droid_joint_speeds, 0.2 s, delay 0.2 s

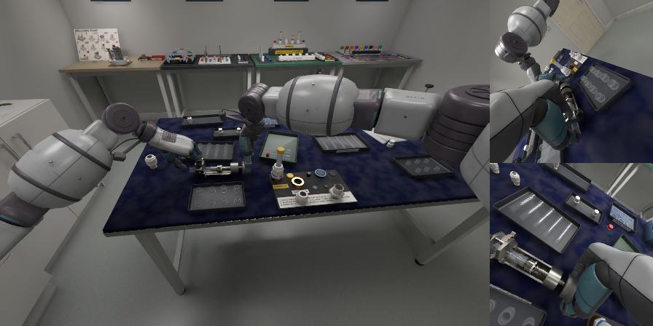R joints 125 28 -98 87 81 -76 60, 796 -25 35, -43 0 -90, 90 1 -43, 35, tips 21 19 153, 21 95 155, 9 54 91. L joints 81 45 -37 99 90 -73 -59, 769 181 60, 27 -12 -95, -1 99 -13, 17, tips 21 -32 153, 23 -84 155, 9 -55 93. Torso joints 305. Base. Head -1 40. Camera 252 -2 504, 76 -2 -64, -2 -100 0

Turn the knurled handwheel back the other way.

[0.00, -0.01, 0.00, -0.01, 0.02, -0.02, -0.02, 0.76, 0.000, 0.025, 0.000, -0.001, -0.024, -0.002, 0.000, 0.000, 0.005, 0.00, 0.00, 0.00, 0.00, 0.00, 0.00, 0.00, 0.87, 0.000, 0.000, 0.000, 0.000, 0.000, 0.000, 0.000, 0.000, 0.000, 0.000, 0.000, 0.000, 0.00, 0.00, 0.00]
